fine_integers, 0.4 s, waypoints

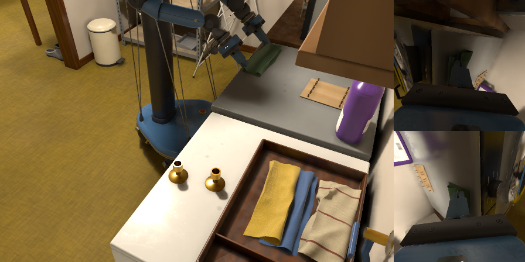R 429 -170 882, 74 0 -67, -67 0 -74, 2. L 446 71 883, 74 -1 -67, 67 -1 74, 2. Base. Camera 805 -1367 1610, -34 66 -67, 89 45 0
42929,-17003,88195,-17257,17308,-7654,177,44594,7103,88282,17369,17175,7628,177,0,0,0

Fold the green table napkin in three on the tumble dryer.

42578,-16960,87771,-17260,17317,-7662,286,44279,7163,87864,17366,17165,7670,286,-8,-7,0
